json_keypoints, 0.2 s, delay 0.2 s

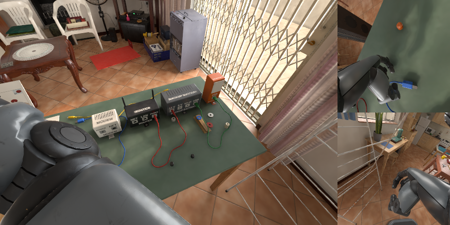R 414 -268 284, 28 -2 -96, -40 -91 -9, 7, tips 17 30 107, 25 63 109, 6 44 75, -13 40 67. L 133 383 25, 58 30 -76, 51 59 62, 15, tips 18 -27 108, 26 -73 108, 6 -44 75, -13 -40 67. Base. Head 35 50. Camera 112 44 615, 53 37 -77, 57 -82 0
{"right": {"points": [380.4, -265.8, 399.0, 419.1, -255.9, 285.1, 408.3, -280.8, 282.5], "thumb": [17.0, 29.7, 107.2], "index": [25.4, 62.9, 109.3], "middle": [5.6, 43.9, 74.9], "ring": [-13.1, 39.9, 66.5]}, "left": {"points": [63.0, 347.1, 115.9, 141.9, 393.2, 36.1, 124.0, 372.3, 14.1], "thumb": [17.6, -26.6, 107.9], "index": [26.4, -73.3, 108.4], "middle": [5.6, -43.5, 74.7], "ring": [-13.1, -39.9, 66.9]}, "base": [0.0, 0.0, 0.000], "head": [0.611, 0.874]}

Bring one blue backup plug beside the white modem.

{"right": {"points": [381.8, -265.4, 398.9, 420.4, -255.5, 284.9, 409.4, -280.6, 282.3], "thumb": [17.1, 29.2, 107.5], "index": [25.2, 62.7, 108.9], "middle": [5.6, 44.0, 74.8], "ring": [-13.3, 40.1, 66.3]}, "left": {"points": [94.6, 353.9, 135.3, 147.0, 395.8, 34.4, 124.6, 374.9, 19.8], "thumb": [17.2, -26.1, 108.1], "index": [25.9, -68.3, 109.7], "middle": [5.6, -43.7, 73.9], "ring": [-13.3, -39.9, 67.0]}, "base": [-0.1, 0.0, 0.001]}
